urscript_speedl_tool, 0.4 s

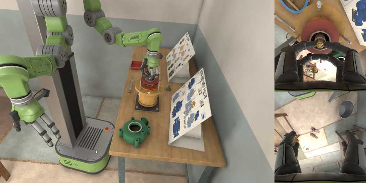R -327 532 419, 0 100 0, 92 0 -39, 126, tips 18 -74 147, 18 74 147, -18 74 147, -18 -74 147. L 98 622 924, -5 100 -4, 60 -1 -80, 16, tips 18 15 131, 18 -17 131, -18 -6 129, -18 5 129. Base. Camera 836, 3 62 78, 100 -5 0

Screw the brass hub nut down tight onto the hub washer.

speedl(in_tool([0.000, 0.000, 0.000, 0.00, 0.00, 0.00]), a=5) # right
rq_move(0) # right
set_thumb([0.000, 0.000, 0.000]) # right
set_index([0.000, 0.000, 0.000]) # right
set_middle([0.000, 0.000, 0.000]) # right
set_ring([0.000, 0.000, 0.000]) # right
speedl(in_tool([0.016, -0.034, 0.000, 0.15, -0.01, 2.17]), a=5) # left
rq_move(254) # left
set_thumb([0.000, 0.000, 0.000]) # left
set_index([0.000, 0.000, 0.000]) # left
set_middle([0.000, 0.000, 0.000]) # left
set_ring([0.000, 0.000, 0.000]) # left
set_base([0.000, 0.000, 0.000])
